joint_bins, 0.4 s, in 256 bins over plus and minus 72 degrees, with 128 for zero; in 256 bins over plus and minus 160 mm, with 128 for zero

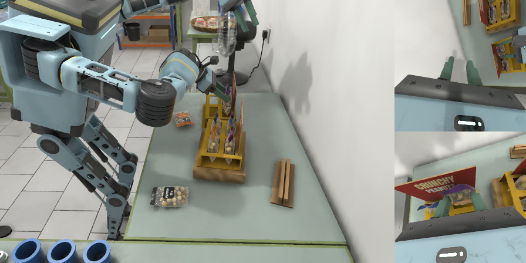R joints 98 23 -90 109 26 -88 89, 568 -56 125, 77 -2 -64, -3 -100 -1, 45. L joints 125 5 -74 63 85 -76 -69, 626 -66 384, 43 -42 -80, -64 49 -60, 30. Torso joints 451. Base. Camera 474 -924 605, -2 80 -60, 100 2 -1

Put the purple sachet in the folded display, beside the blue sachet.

123 127 123 124 121 133 132 104 128 128 128 128 128 128 128 70 129 128 128 128
